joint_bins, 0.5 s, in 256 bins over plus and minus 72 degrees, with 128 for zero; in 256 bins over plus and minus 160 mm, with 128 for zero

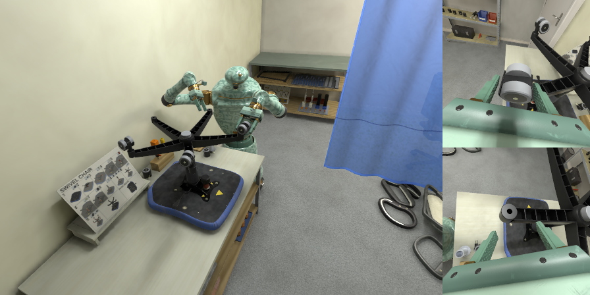R joints 124 49 -55 111 137 -112 16, 536 -167 1095, 46 44 -77, 88 -13 45, 81. L joints 116 17 -49 60 82 -83 36, 808 114 1121, 79 -36 -50, -41 -91 0, 68. Torso joints 129. Base. Camera 1868 200 1745, -81 -16 -57, -16 99 -5

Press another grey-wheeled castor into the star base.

112 132 114 124 104 111 108 188 133 133 130 136 136 116 136 158 128 128 128 128
